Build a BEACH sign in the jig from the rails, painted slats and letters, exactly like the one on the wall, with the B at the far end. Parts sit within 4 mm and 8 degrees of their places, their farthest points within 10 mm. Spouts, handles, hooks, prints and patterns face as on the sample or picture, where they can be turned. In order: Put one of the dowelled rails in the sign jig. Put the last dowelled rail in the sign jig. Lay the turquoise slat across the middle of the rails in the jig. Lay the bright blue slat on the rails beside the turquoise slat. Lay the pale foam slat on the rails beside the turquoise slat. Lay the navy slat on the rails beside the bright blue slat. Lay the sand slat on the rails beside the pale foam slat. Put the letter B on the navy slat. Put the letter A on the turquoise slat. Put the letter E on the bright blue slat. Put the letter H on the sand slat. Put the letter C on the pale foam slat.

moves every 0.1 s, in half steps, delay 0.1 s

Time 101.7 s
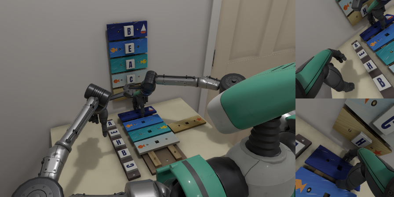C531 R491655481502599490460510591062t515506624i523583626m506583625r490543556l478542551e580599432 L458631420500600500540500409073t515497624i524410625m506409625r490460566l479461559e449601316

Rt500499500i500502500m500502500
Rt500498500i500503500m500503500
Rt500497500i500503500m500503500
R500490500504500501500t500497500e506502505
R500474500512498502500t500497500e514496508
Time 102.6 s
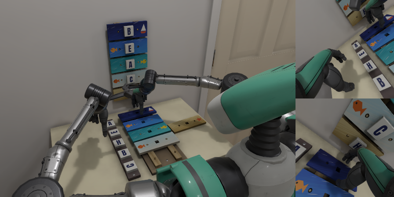C531 R490650480500600499459501591053t515511624i524580626m506579625r490540565l479539558e582599433 L458631420500600500540500409073t515497624i524410625m506409625r490460566l479461559e449601316

R497506497t500503500i500496500m500496500e500512503
R503514500t500503500e499514504
R502520501t500501500m500499500e500518503
R500522500t501509499i500495499m500496499r500501499l500501499e500518503
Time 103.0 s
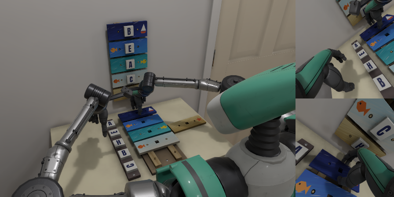C531 R489651479500600500459500591042t515517624i524574626m506574625r490540566l479539559e582601434 L458631420500600500540500409073t515497624i524410625m506409625r490460566l479461559e449601316

R500526500t500501500i500499500m500499500r500501500l500501500e502524504
R500526497t500500501i500501500m500501500r500500501l500500501e502522504
R501528498t500499500e500520503
R500530500
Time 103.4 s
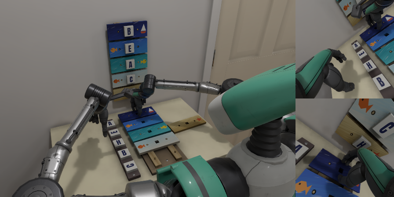C531 R489653479499600501459499591037t515522624i523574625m506574625r490540566l479539559e582605434 L458631419500600500540500409073t515497624i524410625m506409625r490460566l479461559e449601316

Rt500496501
Rm500501501
hold
R500522500t501491501i501505500m500506501
R500510497t501489501i501506500m500507501e503512503
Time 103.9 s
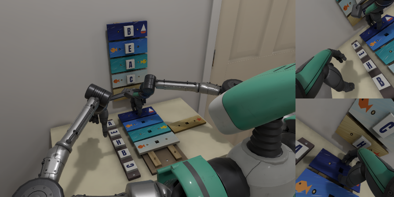C531 R489653479498600500459499591037t515522624i523574625m506574625r490540566l479539560e582605434 L458631419500600500540500409073t515497624i524410625m506409625r490460566l479461559e449601316

R504498495t501486501i501508500m500509501e508510506
R507486495t500481500i500512500m500514501
R519480495t500484499i500513500m500520500
R536484493t500493499i499508500m500512499
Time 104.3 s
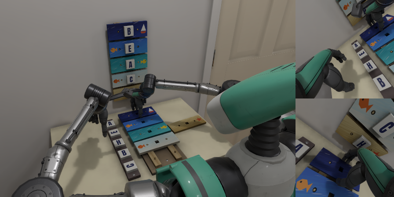C531 R489652479500600500459500591060t516508625i524583625m506583626r490540566l479539560e583606435 L458631420500600499540499409073t515497624i524410625m506409625r490460566l479461559e449601316

R560494492500498500500t500499500m500502499
R583500490t500502500
R597500488m500497500
R603500483498498499500e607492527
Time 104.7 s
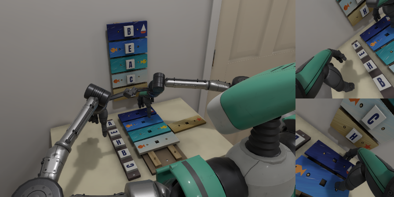C531 R501650477499600501458499591076t515501624i523591625m506593625r490540566l479539560e597605442 L458631420500600500540500409073t515497624i524410625m506409625r490460566l479461559e449601316

R604500479e607488517
R606500477
R606500480500498497500
R606502480
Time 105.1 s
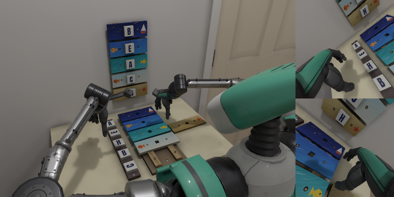C531 R523650473499600501458499591074t515502624i523591625m506592625r490540566l479539560e619604446 L458631420500600500540500409073t515497624i524410625m506409625r490460566l479461559e449601316

R599506482498498499500
R588512483
R567520487
R540524491
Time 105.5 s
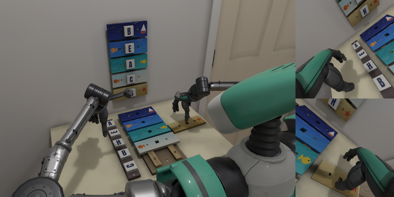C531 R543652469499600501456499590074t515502624i523591625m506592625r490540566l479539560e640606444 L458631420500600500540500409073t515497624i524410625m506409625r490460566l479461559e449601316

R518522497
R506512499e504494498
Re500492500
hold
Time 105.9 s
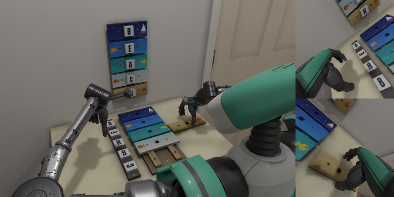C531 R549656468500600501456499590074t515502624i523591625m506592625r490540566l479539560e646607442 L458631420500600500540500409073t515497624i524410625m506409625r490460566l479461559e449601316

hold
R501510498
R500524497502498501500
R500530497
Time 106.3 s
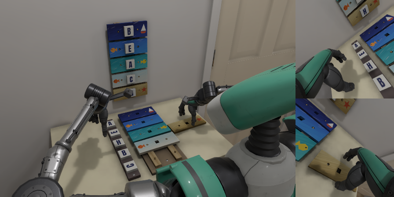C531 R549656467500600501456499590074t515502624i523591625m506592625r490540566l479539560e646607442 L458631420500600500540500409073t515497624i524410625m506409625r490460566l479461559e449601316

R500526500t500504500i500497500m500497500
R500520500t500506500i500495500m500495500
R500512500t500506500i500495500m500495500
R500506500t500506500i500495500m500495500
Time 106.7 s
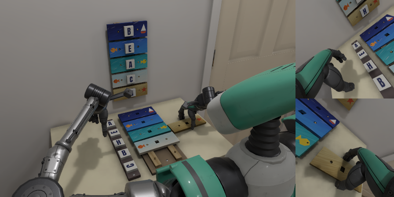C531 R549662467499600501456499590068t515505624i523588625m506589625r490540566l479539560e646610442 L458631420500600500540500409073t515497624i524410625m506409625r490460566l479461559e449601316

Rt500506500i500495500m500495500
Ri500495500m500495500
Rt500501500i501500500m500495500
Rt500505500i500498500m500499500
Rt500515500i500494500m500496500r500500498l500501498
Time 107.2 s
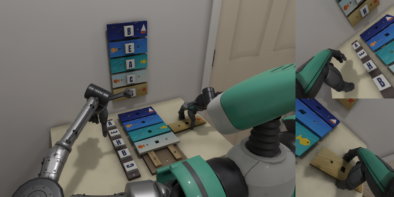C531 R549662467499600501456498590063t515506624i524584625m506584625r490540566l479539560e646610442 L458631420500600500540500409073t515497624i524410625m506409625r490460566l479461559e449601316

R501502498t501523498i499490499m500492499r500500497l501500497
R503494500t501525497i499489499m500490498r500500497l501500497
R502480501t502525497i499488499m500489498r500500497l501501497
R498456499r500500497l501500497
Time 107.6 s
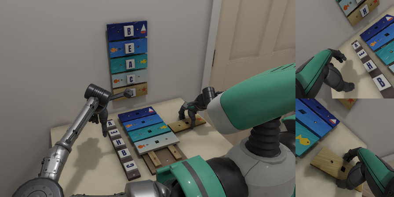C531 R549661467500600501456499590060t515509624i524584625m506584625r490540563l479539557e646610442 L458631420500600500540500409073t515497624i524410625m506409625r490460566l479461559e449601316

R496440492r500500497l500500498
R487446474503502500500r500500497l500500498
R477464456e475474506
R464484433504500501500r500501497l500501498
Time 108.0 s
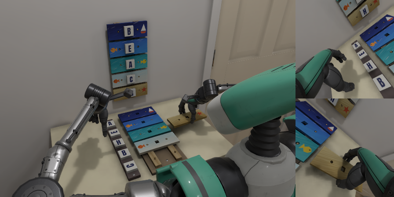C531 R547651464499600502456498590060t515509624i524584625m506584625r490540560l479540554e645606442 L458631420500600500540500409073t515497624i524410625m506409625r490460566l479461559e449601316

R457494416
R453502406503502503500
R451500404503502503500r499501499l500501499
R450500403504502501500e411488508
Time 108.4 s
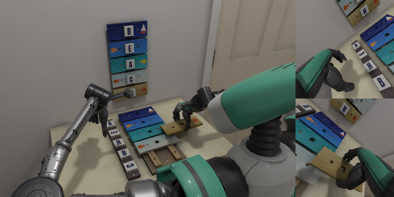C531 R538650446498600505457494590060t515509624i524584625m506584625r491541557l479541552e634603445 L458631420500600500540500409073t515497624i524410625m506409625r490460566l479461559e449601316

R450500403504502501500e403484502
R451500404504502501500r500501499e401484495
R453500406503500503500
R455504412503500503500
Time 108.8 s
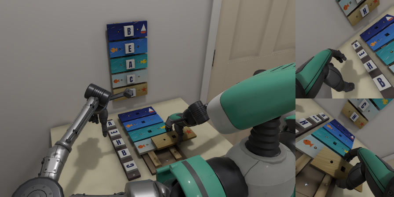C531 R527650426497600508459491591060t515509624i524584625m506584625r490542556l478541551e614600445 L458631420500600500540500409073t515497624i524410625m506409625r490460566l479461559e449601316

R459510421503500503500
R470508442e435484476
R483504463502500501500e462468480
R494500485e481474485
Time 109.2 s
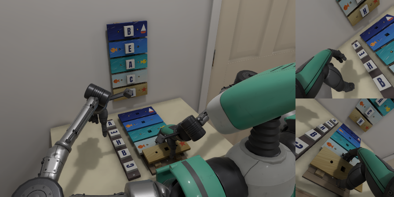C531 R519651412495599511459488590060t515509624i524584625m506584625r490542556l478541551e596599441 L458631420500600500540500409073t515497624i524410625m506409625r490460566l479461559e449601316

hold
hold
hold
R498502499500502500500
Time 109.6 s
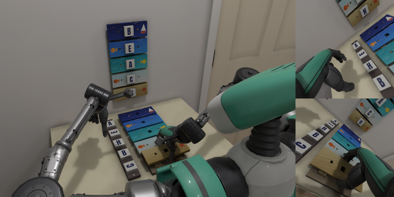C531 R519652410495599511459488590060t515509624i524584625m506584625r490542556l478541551e594596439 L458631420500600500540500409073t515497624i524410625m506409625r490460566l479461559e449601316

R498506496
R498510496502502501500
R501510498
R502508501
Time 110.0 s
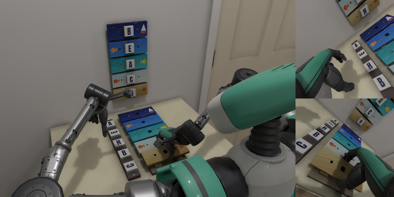C531 R518653410495599512460487591060t515509624i524584625m506584625r490542556l478541551e593596439 L458631420500600500540500409073t515497624i524410625m506409625r490460566l479461559e449601316

R500506500t503524497r500501499
hold
R500500500
hold
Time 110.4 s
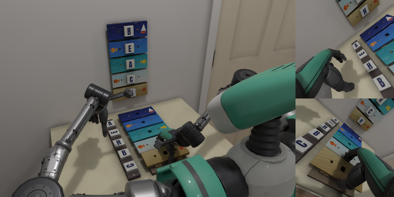C531 R519654410495599511460487591060t516509624i524584625m506584625r490543556l478541551e593597439 L458631420500600500540500409073t515497624i524410625m506409625r490460566l479461559e449601316

hold
R500500500t501512500i499494500m500494500
R500502500t499500500i500499500m500499500
Rt500499500i500501500m500501500
Rt500499500i500502500m500502500
Rt500499500i500503500m500502500
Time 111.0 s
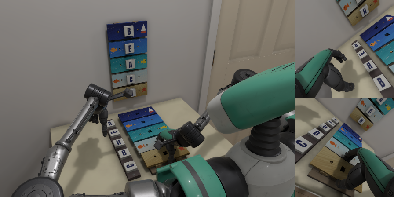C531 R518655410495599511460487591063t515506624i524584625m506584625r490543556l478541551e593597439 L458631420500600500540500409073t515497624i524410625m506409625r490460566l479461559e449601316

Rt500498500i500503500m500503500
Rt500497500i500505500m500504500
R500490500497500497500i500506500
R500476500489498494500i500506500m500503500
R500470503485498493500t500507500i500493500m500493500r500497510l501498508
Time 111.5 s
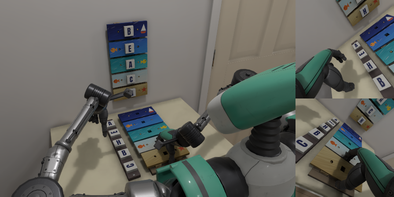C531 R519654410495599511460488591070t515504624i524588626m506589625r490543556l478541551e593597439 L458631420500600500540500409073t515497624i524410625m506409625r490460566l479461559e449601316

R498480509484498495500t500513500i500488500m500488500
R497492510490500497500t500513500i500489500m500488500
Rt500510500m500495500
R500506500498500499500t500503500i500495500m500496500l500500501
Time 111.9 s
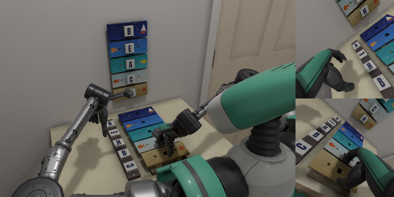C531 R518650411499600501459499591050t515514624i524579626m506579625r490540565l479539559e596598440 L458631420500600500540500409073t515497624i524410625m506409625r490460566l479461559e449601316

R501512498t500502500i500496500m500497500
R500518500i500498500m500498500
R500522500t500509499i500495499m500495499r500501498l500500498
R500524500t501515497i499492498m500492498r500500497
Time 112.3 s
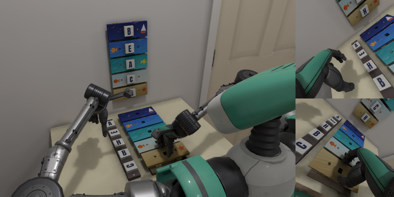C531 R518652411500600500459500591041t516518624i524575626m506575625r490540566l479539560e596599440 L458631420500600500540500409073t515497624i524410625m506409625r490460566l479461559e449601316

R501524498t500501500i500499500m500501500r500500501l500500501
R500528500m500504501l500500501
Rt500499501
Ri500497500
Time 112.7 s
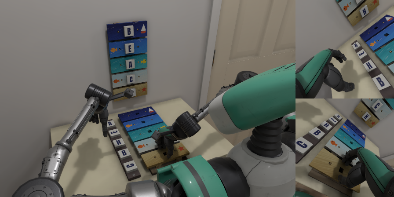C531 R518653411499600500459500591038t515521623i524576626m506571624r490540565l478539559e596600441 L458631419500600500540500409073t515497624i524410625m506409625r490460566l479461559e449601316

Ri500496500m500504502
R502528501m500505502
R502524501t501495502i500501500m500510502
R502516501t501494502i500502500m500512502e498494499
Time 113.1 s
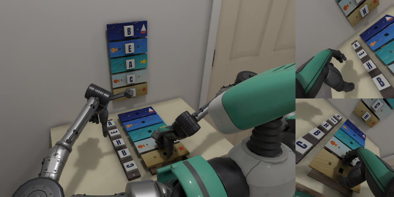C531 R518653411499600499459500591038t515520624i524575626m506571624r490540566l478539559e596600441 L458631419500600500540500409073t515497624i524410625m506409625r490460566l479461559e449601316

R500498500t501493501m500512502
R500474500t501492501i500502500m500509502
R505444504t500493500m500501500 L506504499t500494500i500506500m500506500
R517426511t500500499m500496499e524462499 L516512493t500488500i500512500m500511500
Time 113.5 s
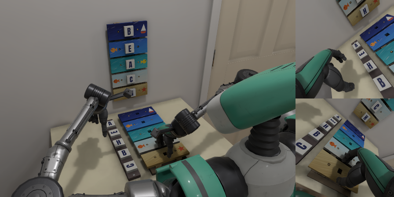C531 R518650411500600500459500591052t516513625i524577626m506584626r490540566l478539559e596598440 L458631420500600500540500409073t515497624i524410625m506410625r490460566l479461559e449601316

R533426526t499503499m500495499e550444499 L534528486t500496500i500502500m500501500
R550432546e577452506 L555548483t500490500i500505500m500504500r500500498l500500498
R565444560m500498500e595478512 L568566480500502500500t500498500i500504500m500504500r500500501l501500500
R576464569t500501500e605500513 L572576478t500497500i500505500m500505500r500500501l500500501
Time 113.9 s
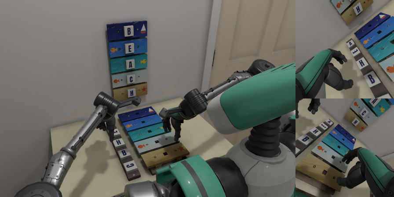C531 R526635418500600500459499591048t515515624i524578626m506579625r490540566l478539559e606589441 L466639417500600500540500408054t515487624i524418625m506417625r490460565l479461558e449603314

R579482571e609512508 L562566480t500497500l500500501
R578492573e611520502 L543544485t501488499i500505500m500505499r500500498l500500498
R578498573 L522524492t500498500i500502500m500502500r499500500l501500500
R577500570 Lt500503500i500499500r500500501l500500501
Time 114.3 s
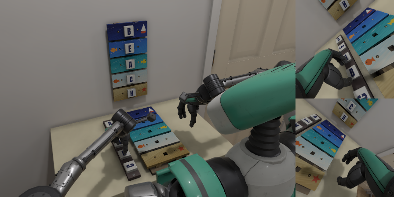C531 R543631433499600500459500591047t515515624i524578626m506578625r490540566l478539559e629591443 L477651413500600500540500408041t516479624i524424625m506422625r490460565l479461558e449606313

R577502570 L503502500r500500501l500500501
R578500573 Lm500499500
R578500573
R579500571
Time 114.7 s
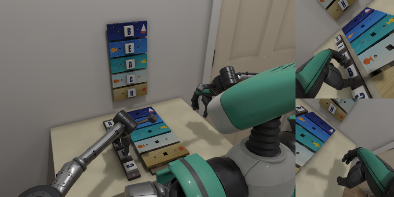C531 R559631448500600500459500591047t515515624i524578626m506578625r490540566l478539559e651597438 L478652413500600500540500408048t515485624i524422625m506422625r490460566l479461560e449606314

R579498571
R579498571
R578500573
R576500571
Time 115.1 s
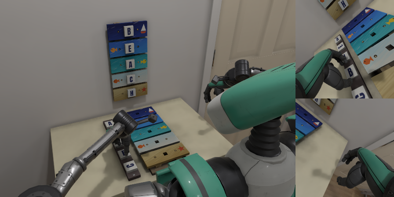C531 R576631464500600500459500591047t515515624i524578626m506578625r490540566l478539559e667603430 L478651413500600500540500408048t515485624i524422625m506421625r490460566l479461560e449606314

R574500567
R569498564
R555500552
R536500534
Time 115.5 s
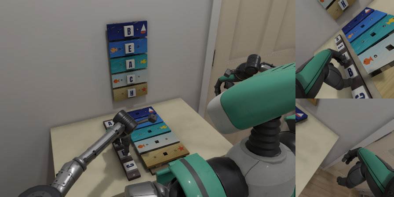C531 R592631478500600500459500591047t515515624i524578626m506578625r490540566l478539559e676607422 L478651413500600500540500408048t515485624i524422625m506421625r490460566l479461560e449606314

R519500518
hold
hold
hold
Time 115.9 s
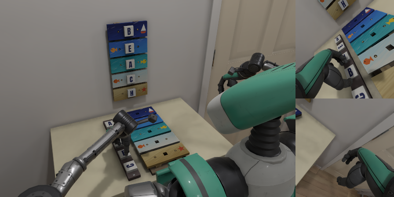C531 R595631481500600500459500591047t515515624i524578626m506578625r490540566l478539559e677608420 L478651413500600500540500408048t515485624i524422625m506421625r490460566l479461560e449606314

hold
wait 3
L500512500
L498524499
L500528497
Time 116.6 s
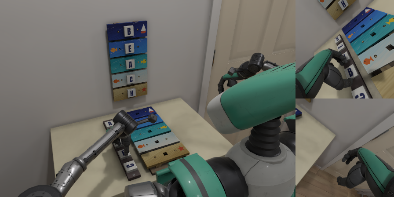C531 R595631481500600501459500591047t515515624i524578626m506578625r490540566l478539559e677608420 L478652413500600500540500408048t515485624i524422625m506421625r490460566l479461560e449606314

L500524500502500501500t500497500i500503500m500503500
L500516500t500495500i500505500m500505500
L500510500t500495500i500505500m500505500
Lt500496500i500505500m500505500
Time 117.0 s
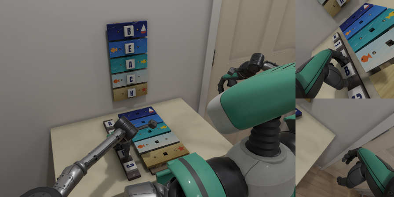C531 R595631481500600501459500591047t515515624i524578626m506578625r490540566l478539559e677608420 L478657413500600500540500408043t515482624i524424625m506424625r490460566l479461560e449607314

Lt500501500i500501500m500505500
Lt500490498i499505499m500504498r500500499l500500499
Lt502477495i499510498m500509497r500500497l501500497
L500498500t503467490i499514496m499513495
